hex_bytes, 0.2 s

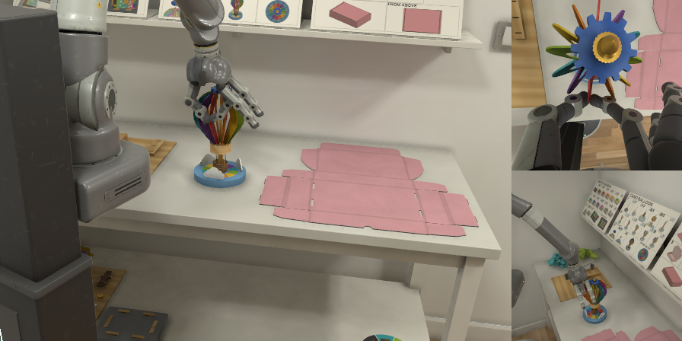R -88 461 1362, 11 98 17, 97 -7 -22, 0, tips 0 -23 173, 30 113 166, 0 -4 170, -30 114 166. Base. Camera 666, 2 41 91, 100 -5 0

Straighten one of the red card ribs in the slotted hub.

800800800800800800FFF8008108028007C38208007EC8038007C581F800800800
